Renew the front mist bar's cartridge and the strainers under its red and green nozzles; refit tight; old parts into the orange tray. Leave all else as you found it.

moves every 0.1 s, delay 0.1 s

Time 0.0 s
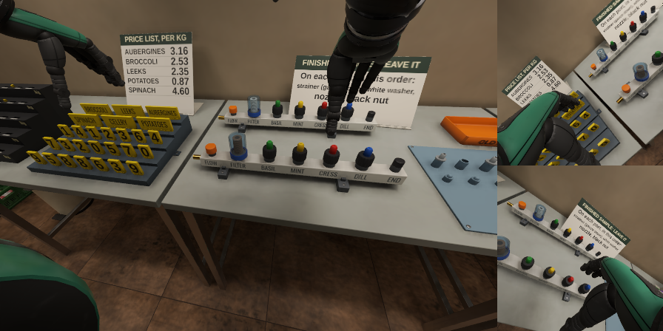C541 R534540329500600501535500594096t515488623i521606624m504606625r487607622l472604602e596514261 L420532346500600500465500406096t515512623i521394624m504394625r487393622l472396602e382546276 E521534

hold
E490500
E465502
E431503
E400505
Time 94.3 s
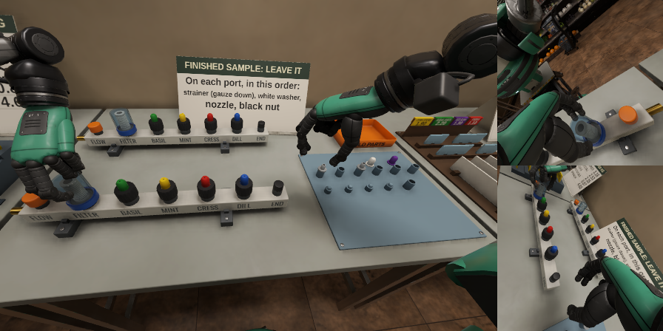C543 R537558322500600500419500559042t515518624i524575625m506575625r490540566l479539559e624525261 L418572311499600500477500597045t513484624i524424625m504425625r490457556l478458551e398515256 E481536

L500500500500458500500t501506499i500494500m500494500r500501502l500501502e485501483
L500499500500451500500t500504500i500496500m501493500r500501504l500501503
Re500499500 L500499500501448499500t500502500i500499500m502495500r501503505l501502506e477500467
L501500499501447499500t500499500m502500500r500501506l500501504e473506461
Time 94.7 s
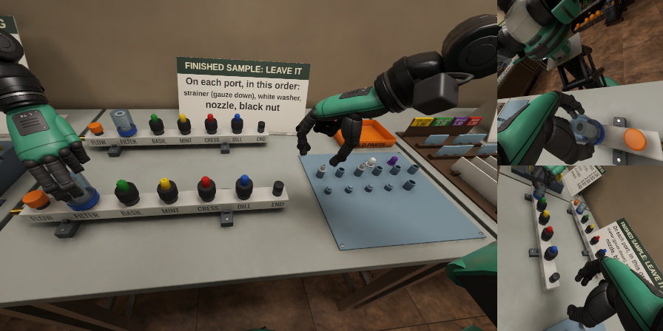C543 R537558323500600501419500559042t515518624i524575625m506575625r490540566l479539559e625525261 L418573311499600500428499569054t515488624i524419625m504419625r490458558l478459552e392517250 E481536

L501499499500447499500t500498500m501503500
L500498500500448499500r500500504l500500502
L500498500501448499500r500500502
L501499500501447499500r500500502l501500502e487500453
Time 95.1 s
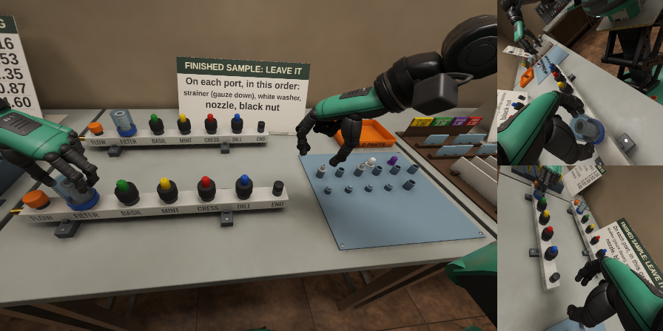C543 R537558323500600500419500559042t515518624i524575625m506575625r490540566l479539559e625525261 L418573311499600499400499499052t515487624i524420625m506419625r490460564l478460557e382519232 E481536

L502499499501447499500
L502498499501449499500r500500501
L502498500501453499500l500501501
L502499500500457499500
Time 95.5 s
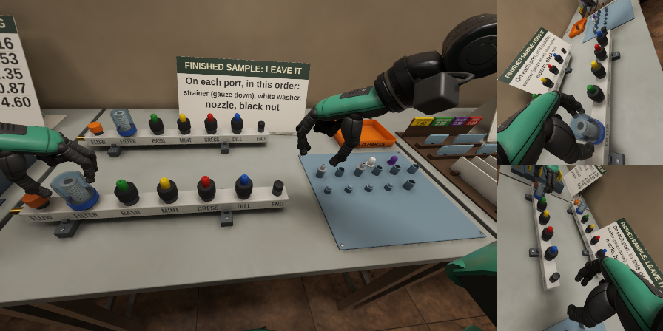C543 R537558323500600500419500559042t515518624i524575625m506575625r490540566l479539559e625525261 L418573310499600500436499423052t515487624i524420625m506420625r490460566l478460559e378519212 E481536

L502500500500458499500e499502490
L501500500500458500500e498507497
L500500500499456500500l501500500e499506508
L500500500499452500500
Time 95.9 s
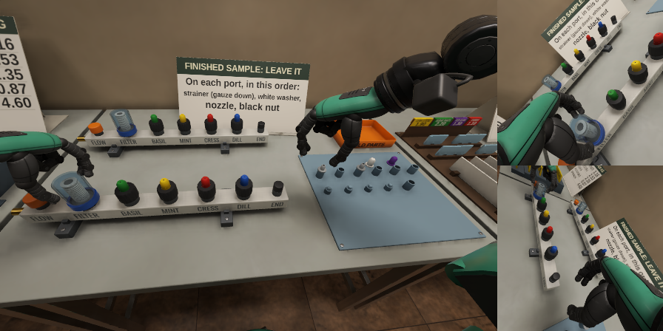C543 R537558323500600500419500559042t515518624i524575625m506575625r490540566l479539559e625526261 L418573310500600500494500400052t515487624i524420625m506420625r490460566l478461559e377521211 E481536

L500499501499449500500
L500500501499448501500
L499500500499447501500
L499500500499447501500e521479549
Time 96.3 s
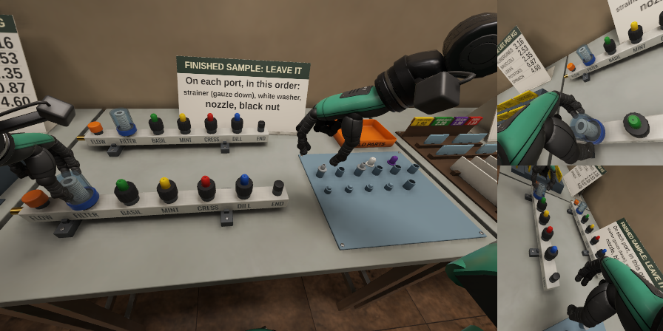C543 R537558322500600501419500559042t515518624i524575625m506575625r490540566l479539559e625525261 L418572311501600501563500423052t515487624i524420625m506420625r490460566l479461559e381514226 E481536

L499500500498447500500e526478548
L499500500498447500500
L499500500498447501500e526491540
L500500500498447501500e528487534
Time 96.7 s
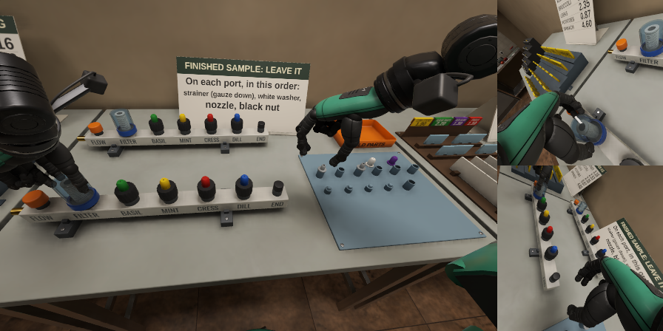C543 R537558323500600501419500559042t515518624i524575625m506575625r490540566l479539559e624525261 L418572311501600501598499480052t515487624i524420625m506420625r490460566l479461559e388509240 E481536

L500499500499452500500e527486527
L500499500499471500500
L500499499499489500500e508494505
hold
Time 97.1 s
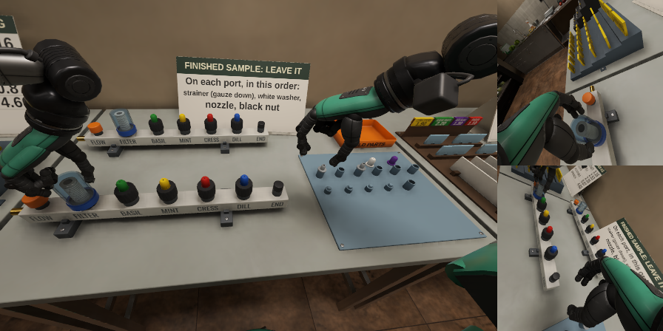C543 R537558322500600500419500559042t515518624i524575625m506575625r490540566l479539559e624525260 L418572311500600501591500542052t515487624i524420625m506420625r490460566l479461559e398505251 E481536

hold
Lt500499500
hold
Lt500496500i500503500m500503500
L500500500500502500500t500491500i500509500m500509500
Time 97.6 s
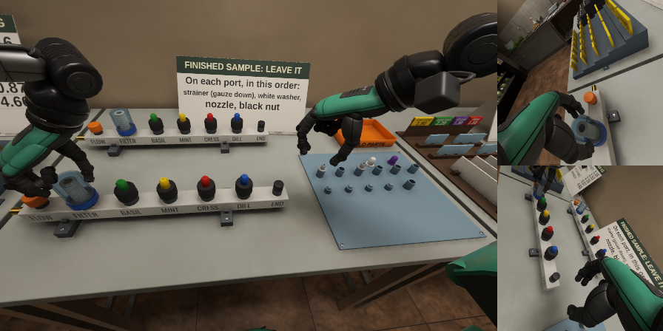C543 R537558322500600501419500559042t515518624i524575625m506575625r490540566l479539559e625525261 L418572310500600500590500544052t515487624i524420625m506420625r490460566l479461559e399503251 E481536

L500500500500504500500t500499500i500502500m500502500
L500500500500508500500t501488498i499503499m500503499r500500499l500500499
L499500499500514500500t502472493i499510498m500508497r500500497l500500498
L499499499500523500500t504457485i498519496m500517494l501500497
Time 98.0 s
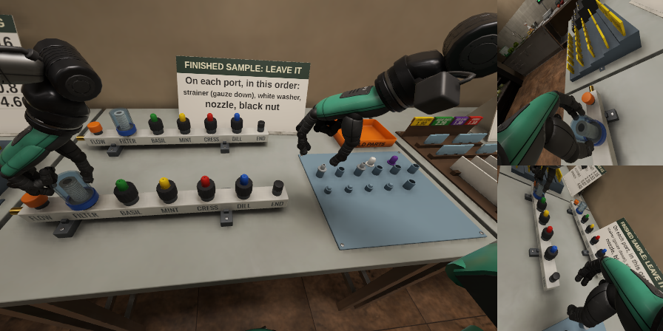C543 R537558322500600500419500559042t515518624i524575625m506575625r490540566l479539559e624525260 L418572311500600500593500536044t516483624i523425625m506425625r490460565l479461559e398503250 E481536

L499499499500531500500t503457484i498520495m500517494r500500497e489495482
L499499499501540500500t503455482i498523494m499521493r500500497l501499498
L499500499501546500500t503455482i498524493l500500498
L500500498501549500500r500500497l500500498e476506461
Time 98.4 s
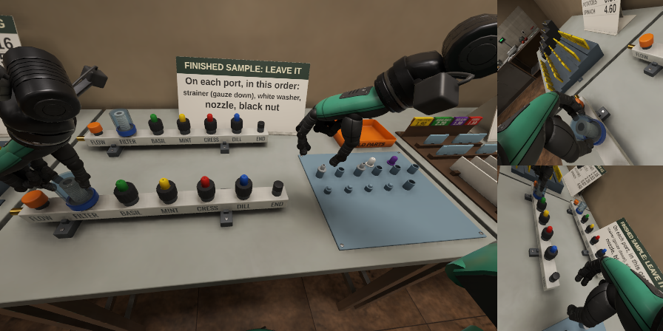C543 R537558323500600500419500559042t515518624i524575625m506575625r490540566l479539559e624525261 L418573311500600500599500486040t517481624i524426625m505426624r490460562l479460556e393503243 E481536

L500500498500550500500l500500498
L501500499500550500500r500499497l500499498
L501499499501549499500e476532457
L501499498501549499500
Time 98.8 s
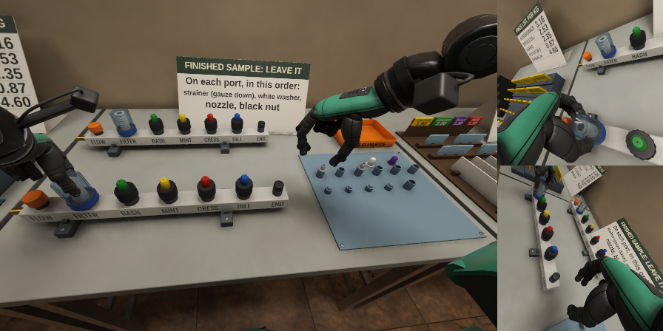C543 R537558322500600500419500559042t515518624i524575625m506575625r490540566l479539559e625525261 L418573311500600499565500424040t517480624i524426625m505426625r490459559l479460553e384508226 E481536

L501499498501550500500m501521492r500499498l500499498
L501499499502549500500
L501499499502547499500e496513480
L501498499501546499500t503456482r499499499
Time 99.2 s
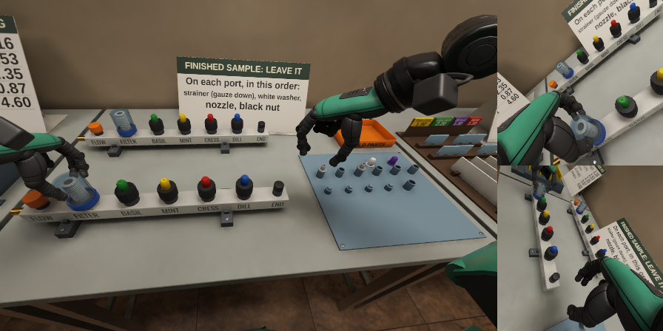C543 R537558323500600500419500559042t515518624i524575625m506575625r490540566l479539559e625525261 L418573311499600500499500400040t516480624i525425625m506425625r490458557l478459551e378520212 E481536

L500498499501545500500e498510501
L500498499501546500500
L499498499501547499500
L499499500501549499500
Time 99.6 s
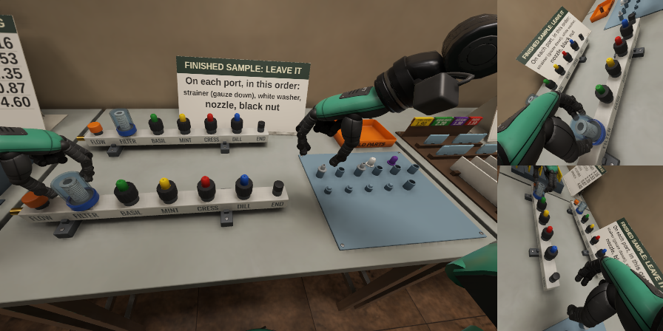C543 R537558322500600500419500559042t515518624i524575625m506575625r490540566l479539559e625525260 L418573310499600499436499423040t515480624i525426625m506425625r490458556l478459551e377523212 E481536

L499499500501549500500
L500498499501542500500
L500498500500534499500e508496529
L499499499500530500500
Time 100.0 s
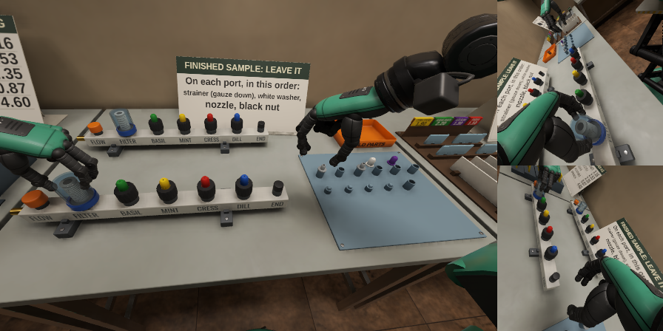C543 R537558322500600500419500559042t515518624i524575625m506575625r490540566l479539559e625525260 L418573310500600501402500478040t514480624i525426625m506425625r490458556l478459551e379524224 E481536

L499498499500528500500
L499499499500528500500
L499499500500528500500t506456482i496524493m499523491r500499500l500499500
L499499499500528501500e512497524
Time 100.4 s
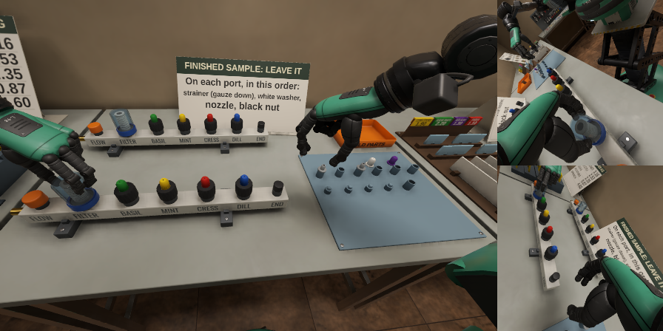C543 R537558322500600500419500559042t515518624i524575625m506575625r490540566l479539559e624525260 L418573311500600501402500521040t515480624i525426625m506425625r490458556l478459551e382523236 E481536

L499499499500528501500
L499499499500528500500
L499499498499528500500e514494520
L498499498499520501500
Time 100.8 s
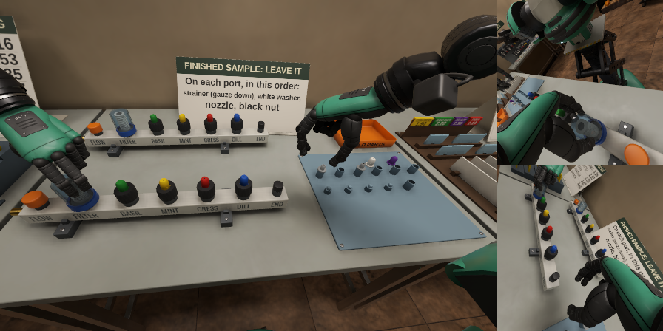C543 R537558323500600500419500559042t515518624i524575625m506575625r490540566l479539559e624525260 L418573311501600501418500558039t520480624i522425625m504427625r490457556l478458551e387523245 E481536

L498499498500509501500t498456482i499525493m501520492
hold
L497499497500501500500t496456482
hold
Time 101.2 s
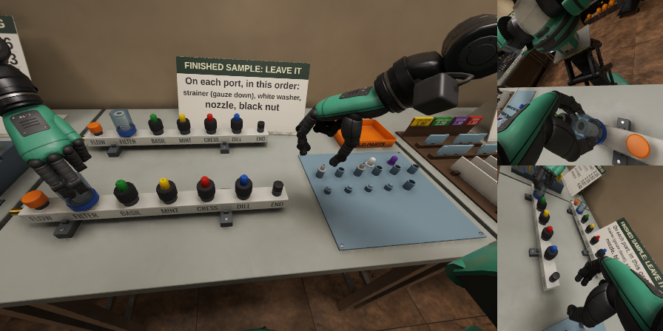C543 R537558322500600500419500559042t515518624i524575625m506575625r490540566l479539559e624525260 L418573311500600501426500567039t521480624i523425625m504427625r490457556l478458551e390521249 E481536

Lt495457482
hold
Rt500498501i500503501m500498499 Lt494457482
Rt500490502i498513502m499484490 L498499498
Rt500480501i495523501m499474475
Rt500475498i494525498m500472459 Lt493457482m502521492
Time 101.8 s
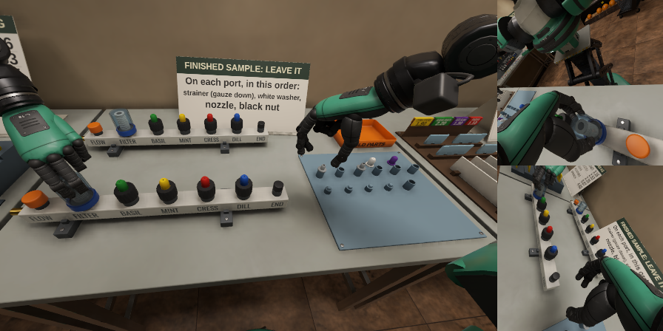C543 R537558322500600500419500559048t515512626i523584627m506565619r490540566l479539559e624525260 L418573311500600501426500567039t520480624i523425625m504427625r490457556l478458551e390521249 E481536

Rt500480497i494517496m499485462
Rm501494476
Rm501498493 Lt492457482m502521492
Ri499503499m501500496
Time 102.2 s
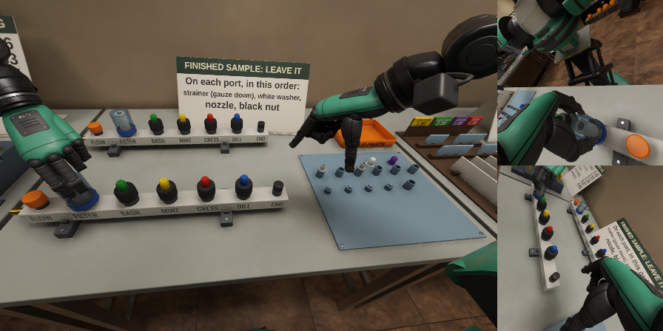C543 R537558322500600500419500559069t515489623i516603625m506543577r490540566l479539559e624525260 L418573311500600501426500567039t520480624i523425625m504427625r490457556l478458551e390521249 E481536

Rt500501500i499498500 Lt492462486i499522495m502519493
Rt500506501i499492501 Lt495483497i500509499m501508498
Rt500512501i499488501 Lt500501500i500499500m499500500
Rt500515501i500487500 Lt500501500m500499500
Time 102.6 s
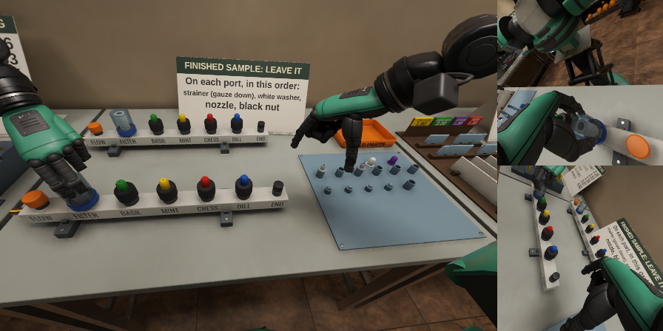C543 R537558322500600500419500559064t515492624i515597625m506544574r490540566l479539559e624525260 L418573311501600501426500567040t520481624i523424626m504426625r490457556l478458551e390521249 E481536

Rt500513500i500489500 Lt500501500i500498500m500498500
Rt500512500i500489500 Lt500501500i500498500m501498500
Rt500512500i500488500 Lt500504500i500496500m500497500
Rt500512500i500489500 Lt497506500i500495500m502495500r500500503l500500503
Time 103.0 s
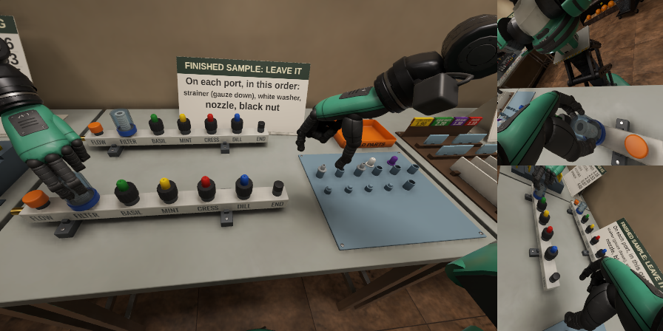C543 R537558323500600500419500559039t515509624i515582626m507544574r490540566l479539559e625525261 L418573311500600500427500568046t520483624i523422626m504423625r490457556l478458551e390521249 E481536

Rt500510500i500488500 Lt496504500i500498500m502495500r500503506l500501504
Rt500509500i500493500 Lt496501500i501501500m502498500r500501504l501503506
Rt500509500i500494500 Lm501501500r500503504l501502503
Rt500501499i500495499 Lr500502503
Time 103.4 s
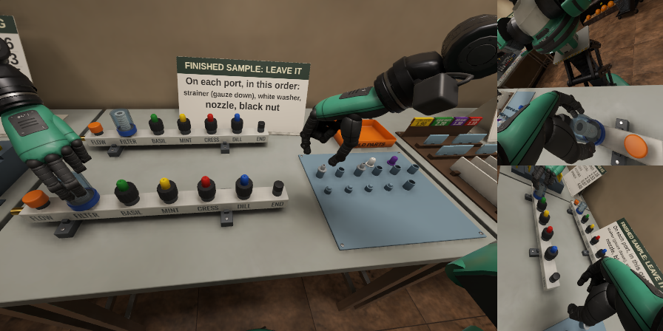C543 R537558323500600500419500559021t515521625i515570626m507544574r490540566l479539559e625525261 L418573311500600500427500568053t516487624i524419626m506418625r490459561l478460556e390521249 E481536

Rt501510497i502485496m500500498r500500498l500500499 Lt499499500r500501503l500500502
Rt500502500i500498500m499500500r499500500l501500500 Lm500501500r500500502
Rt501506499i501495499r500500499
Rt500496502i499506502m500500501r500500501l500500501 Lr500500502l501500501
